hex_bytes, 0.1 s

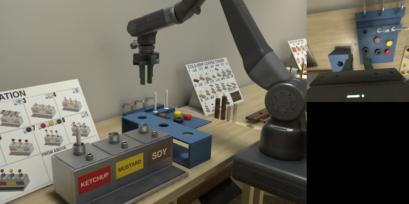R -28 300 1363, 0 100 -1, 70 1 71, 30. Base. Camera 503, 0 28 96, 100 -1 0

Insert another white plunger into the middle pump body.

88A90C84C800800800BA7800800800
